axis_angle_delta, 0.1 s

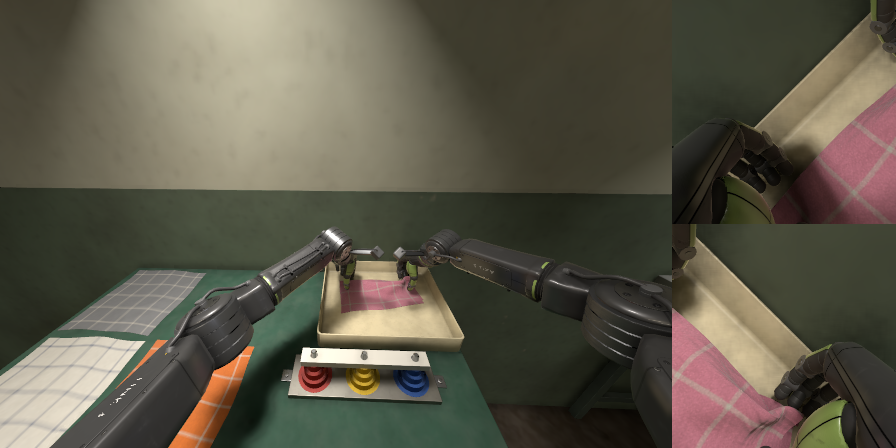R 687 -198 830, 1 2 -100, 98 20 2, 42, tips 15 18 125, 21 75 126, 4 75 125, -13 75 122, -27 76 109. L 685 -16 831, 0 -1 -100, -98 20 0, 41, tips 15 -18 124, 21 -75 126, 4 -74 125, -12 -74 122, -28 -76 109. Base. Camera 116 2 1306, 90 4 -44, 4 -100 0

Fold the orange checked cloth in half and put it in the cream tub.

right position: 0.2 0.0 0.0; gripper: 4.1; thumb: 0.0 0.0 0.0; index: 0.0 -0.1 0.0; middle: 0.0 0.1 0.1; ring: 0.1 0.0 -0.1; little: 0.0 0.0 0.0
left position: 0.2 0.0 0.1; gripper: 4.1; thumb: 0.0 -0.1 0.0; index: 0.0 0.0 0.0; middle: 0.0 0.0 0.0; ring: 0.0 -0.1 0.0; little: 0.0 0.0 0.0
base: 0.0 0.0 0.0
